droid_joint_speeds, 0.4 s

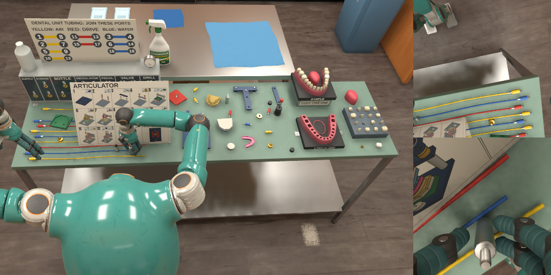R joints 87 39 -68 102 -99 92 32, 436 -38 32, 0 0 -100, -67 -74 0, 22, tips 0 -21 146, 12 19 147, -12 19 147. L joints 117 105 -66 125 -53 108 122, 290 327 306, -1 0 -100, 35 94 0, 126, tips 0 75 145, 12 -74 147, -12 -74 147. Torso joints 462. Base. Camera -510 -145 1387, 57 -15 -81, -17 -98 6

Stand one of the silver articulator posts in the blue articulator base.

[0.00, 0.00, 0.00, 0.00, 0.00, 0.00, 0.01, 0.94, 0.000, 0.021, 0.000, 0.000, -0.020, 0.000, 0.000, -0.020, 0.000, 0.00, 0.00, 0.00, 0.00, 0.00, 0.00, 0.00, 0.00, 0.000, 0.000, 0.000, 0.000, 0.000, 0.000, 0.000, 0.000, 0.000, 0.000, 0.000, 0.000, 0.000]
